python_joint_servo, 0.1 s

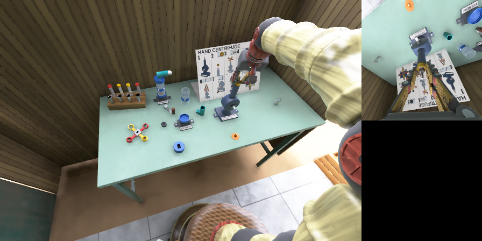R joints -7 0 15 92 -1 48 2, 653 68 253, 42 3 -91, -8 100 0, 26. Torso joints 49. Base. Camera 46 208 711, 57 13 -81, 22 -98 0
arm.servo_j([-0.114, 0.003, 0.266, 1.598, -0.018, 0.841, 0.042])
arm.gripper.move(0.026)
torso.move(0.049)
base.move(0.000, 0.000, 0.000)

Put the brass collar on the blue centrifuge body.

arm.servo_j([-0.115, 0.006, 0.267, 1.598, -0.021, 0.841, 0.044])
arm.gripper.move(0.020)
